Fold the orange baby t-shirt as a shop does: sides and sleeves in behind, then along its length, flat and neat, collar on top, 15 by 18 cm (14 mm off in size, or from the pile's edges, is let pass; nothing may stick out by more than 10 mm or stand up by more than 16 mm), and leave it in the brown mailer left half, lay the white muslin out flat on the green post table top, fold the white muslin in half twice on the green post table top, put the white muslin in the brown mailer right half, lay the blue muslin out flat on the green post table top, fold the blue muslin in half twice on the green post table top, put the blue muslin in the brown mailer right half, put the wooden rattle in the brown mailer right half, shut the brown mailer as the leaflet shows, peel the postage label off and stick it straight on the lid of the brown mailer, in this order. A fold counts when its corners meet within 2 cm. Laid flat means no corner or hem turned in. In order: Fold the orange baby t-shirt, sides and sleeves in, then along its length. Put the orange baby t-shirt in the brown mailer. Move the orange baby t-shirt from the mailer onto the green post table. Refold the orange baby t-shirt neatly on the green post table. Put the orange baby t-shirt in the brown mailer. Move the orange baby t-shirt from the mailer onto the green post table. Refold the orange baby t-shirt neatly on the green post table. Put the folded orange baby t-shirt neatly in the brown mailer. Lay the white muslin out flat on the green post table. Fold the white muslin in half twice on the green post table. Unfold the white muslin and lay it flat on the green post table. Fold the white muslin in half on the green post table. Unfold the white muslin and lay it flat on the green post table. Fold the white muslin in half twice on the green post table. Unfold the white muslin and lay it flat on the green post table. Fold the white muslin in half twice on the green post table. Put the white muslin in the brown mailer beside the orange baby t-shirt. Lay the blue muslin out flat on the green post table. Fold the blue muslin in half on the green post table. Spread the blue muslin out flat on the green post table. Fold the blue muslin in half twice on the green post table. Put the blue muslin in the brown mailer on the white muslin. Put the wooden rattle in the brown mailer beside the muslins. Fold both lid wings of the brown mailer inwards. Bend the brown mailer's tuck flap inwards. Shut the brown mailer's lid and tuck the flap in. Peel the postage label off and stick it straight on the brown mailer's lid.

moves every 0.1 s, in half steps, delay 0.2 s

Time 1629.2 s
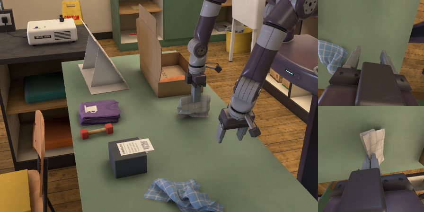C528 R540688610499600501474499597006e568568620 L558673518490593535597502524060e597563519

R506518478
R506518480
R508518480
R508520480
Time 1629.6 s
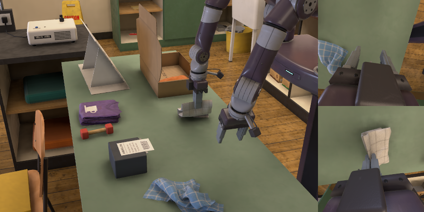C528 R541692605499600501474499597006e567572616 L558673518490593535597502524060e597563519

R506518480
R506518480
R508518478
R508520480
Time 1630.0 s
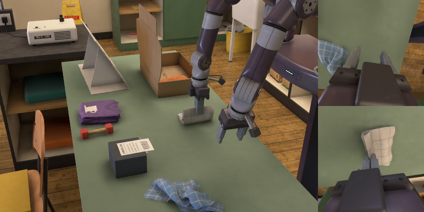C528 R542697600499600500474499597006e567576612 L558673518490593535597502524060e597563519

R506518478
R508518478
R506514480
R507510482
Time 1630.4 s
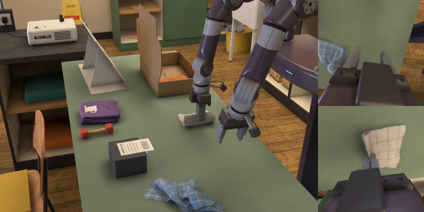C528 R543701595499600501474499597006e567580608 L558673518490593535597502524060e597563519

R507506484
R506504489
R503500495
hold
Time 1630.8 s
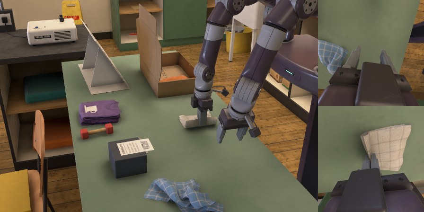C528 R545704591499600500474499597006e568582605 L558673518490593536597502524060e597563518

hold
R500500502
R500500500500500500508
R501498496
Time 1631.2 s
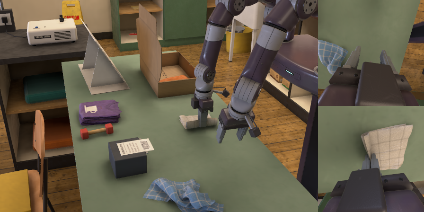C528 R545704591499600500474500597006e568582605 L558673518490593536597502524060e597563518

R503498493500500500522
R504500491
R504500489500500500514
R504498487
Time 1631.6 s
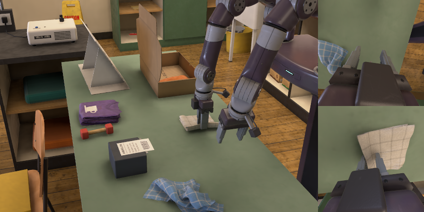C528 R545704589499600500474499597028e569583604 L558673518490593536597502524060e597563518

R505498485498500500514
R506498487
R506498489
R505490493500500500500
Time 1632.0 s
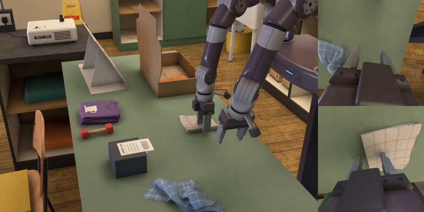C528 R546704585499600500474500597056e570583602 L558673518490593536597502524060e597563518

R502482498
R500476500
R502472502500500500507
R501470506
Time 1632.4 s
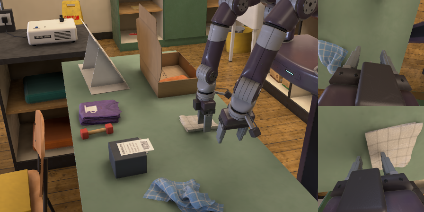C528 R546701584499600500474500597056e571581602 L558673518490593536597502524060e597563518

R500472510500500500506
R497474517
R495476525500500500506
R494478534
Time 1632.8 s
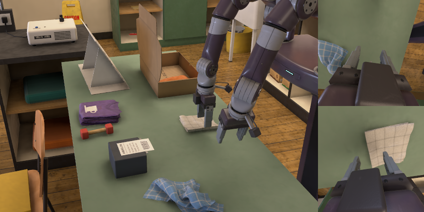C528 R546695586499600500474500597069e572575604 L558673518490593536597502524060e597563518

R493478538500500500506
R492480534
R494484532
R495486525
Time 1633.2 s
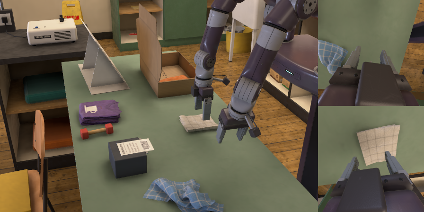C528 R544690593499600500474500597081e571570610 L558673518490593536597502524060e597563518

R497488517
R498492509
R501498504500500500503
hold
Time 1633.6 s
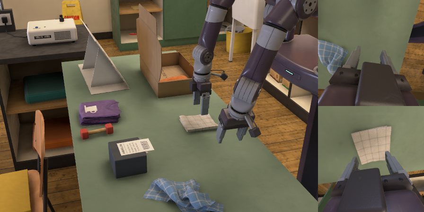C528 R543688597499600500474500597081e571568612 L558673518490593536597502524060e597563518

hold
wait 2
R500504502
R500512502
R501518504
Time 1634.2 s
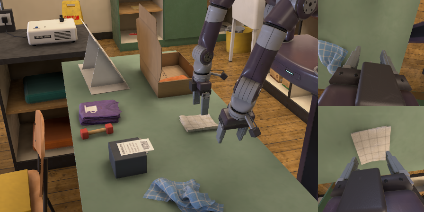C528 R543689597499600500474500597084e570569612 L558673518490593536597502524060e597563518

R501522504500500500500
R501528504
R500530502
R500532502
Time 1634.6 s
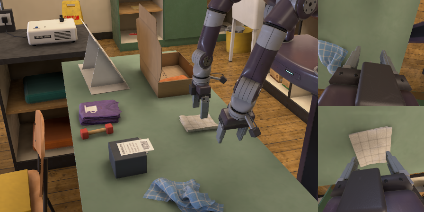C528 R543694597499600500474500597084e569573612 L558673518490593535597502524060e597563518

R502532502
R502528502
R502524502
R500520502
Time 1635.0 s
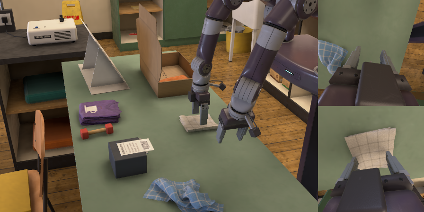C528 R543701597499600500474500597084e566580610 L558673518490593535597502524060e597563518

R500514502
hold
R502500502
R502500502
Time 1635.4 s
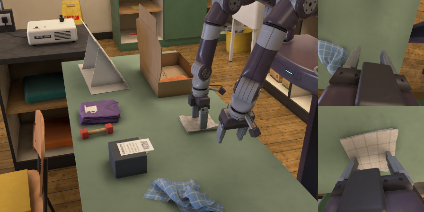C528 R542705598499600500474500597084e566583610 L558673518490593536597502524060e597563518

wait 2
R500502502
R502504502
R502504502
hold
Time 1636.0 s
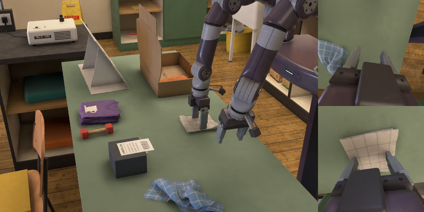C528 R542705597499600500474500597084e566583610 L558673518490593536597502524060e597563518

hold
R503504504502500500495
hold
hold
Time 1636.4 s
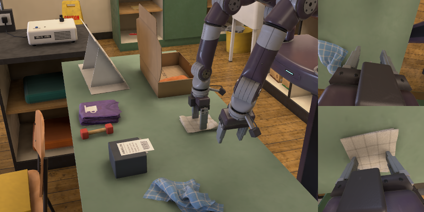C528 R542705597499600499474501597079e565583610 L558673518490593536597502524060e597563518

R503504504
R503504504502500500496
hold
R503504504502500502496
hold
